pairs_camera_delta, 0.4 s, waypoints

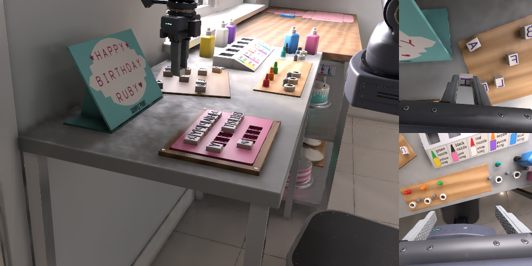R 323 -453 1260, -6 92 39, 48 -31 82, 110. L -49 -159 1009, -7 92 39, 44 -32 84, 25. Camera 322, 6 -92 -39

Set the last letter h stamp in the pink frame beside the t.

R: position x=+0 y=+0 z=+0 | L: position x=+36 y=+30 z=-84 rotation rx=+2.2 ry=-31.2 rz=-13.2 grip=-9
